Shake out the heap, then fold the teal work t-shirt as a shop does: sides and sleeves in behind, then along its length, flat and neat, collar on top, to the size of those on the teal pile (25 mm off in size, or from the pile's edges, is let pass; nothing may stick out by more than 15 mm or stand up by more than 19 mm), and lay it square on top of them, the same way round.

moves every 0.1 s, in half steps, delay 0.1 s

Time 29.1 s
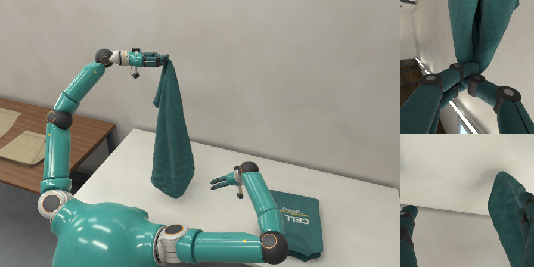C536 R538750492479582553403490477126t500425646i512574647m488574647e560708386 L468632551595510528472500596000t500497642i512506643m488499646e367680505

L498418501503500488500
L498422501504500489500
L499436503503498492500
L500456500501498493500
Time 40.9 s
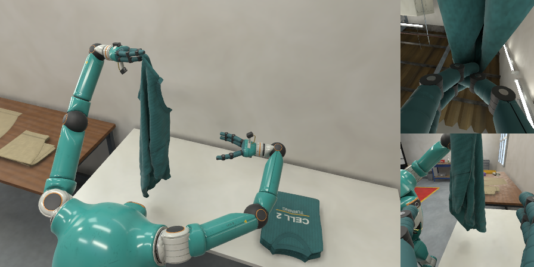C536 R528719517401503515515500599126t500425646i512574647m488574647e559744443 L450622530586482453548500588000t500493641i512506644m488497648e380686510

L500500500
hold
hold
hold
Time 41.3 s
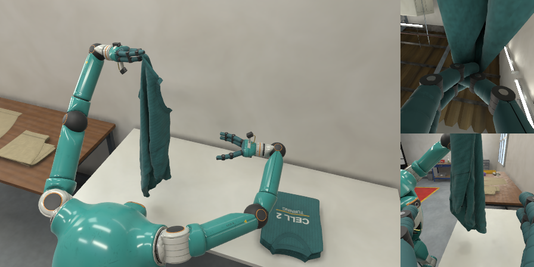C536 R528719517401503515515500599126t500425646i512574647m488574647e559744443 L450622530586482453548500588000t500493641i512506644m488497648e380686510

hold
hold
hold
hold
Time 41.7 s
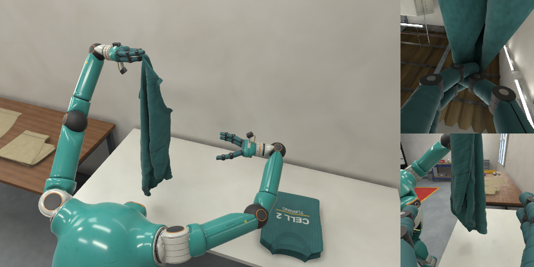C536 R528719517401503515515500599126t500425646i512574647m488574647e559744443 L450622530586482453548500588000t500493641i512506644m488497648e380686510

hold
hold
hold
hold
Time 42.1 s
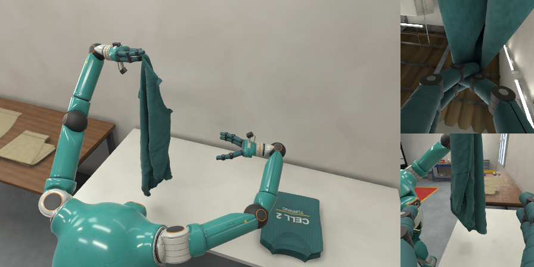C536 R528719517401503515515500599126t500425646i512574647m488574647e559744443 L450622530586482453548500588000t500493641i512506644m488497648e380686510

hold
hold
hold
hold
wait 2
